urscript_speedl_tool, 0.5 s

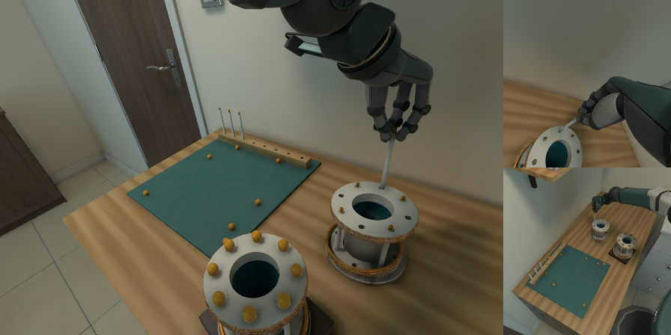R 186 198 345, 11 99 6, 94 -12 31, 0, tips 15 38 124, 21 52 126, 4 53 125. Base. Camera 425, -7 57 82, 99 13 0

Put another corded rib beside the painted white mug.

speedl(in_tool([-0.003, -0.014, 0.105, 0.00, 0.00, 0.00]), a=5)
rq_move(255)
set_thumb([0.000, 0.000, 0.000])
set_index([0.000, 0.000, 0.000])
set_middle([0.000, 0.000, 0.000])
set_base([0.000, 0.000, 0.000])
